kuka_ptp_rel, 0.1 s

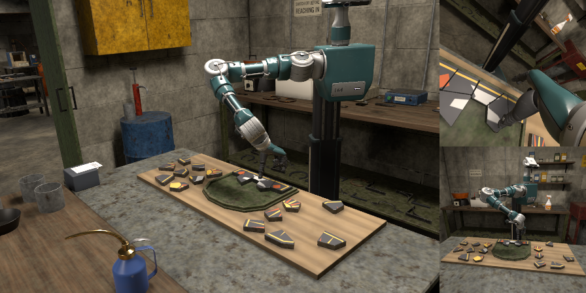R joints 58 91 -92 114 114 -70 -114, 253 -323 84, 0 0 -100, -56 83 0, 96, tips 15 -11 124, 24 103 125, 6 104 125, -10 40 66, -21 39 59. Torso joints 774. Base. Camera 1536 -539 636, -95 2 -32, 4 100 -6

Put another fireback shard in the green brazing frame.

PTP_REL {A1 0.43, A2 -2.87, A3 0.87, A4 -0.87, A5 -0.06, A6 0.72, A7 3.75}
